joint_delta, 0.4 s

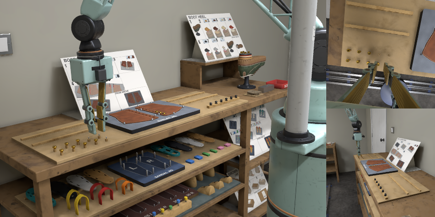R joints -29 40 113 -2 28 32, 648 340 78, 0 -2 -100, -1 -100 2, 25. Torso joints 161. Camera -433 1061 477, 69 -67 -26, -70 -71 -2

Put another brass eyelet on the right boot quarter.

R497522502521472485500
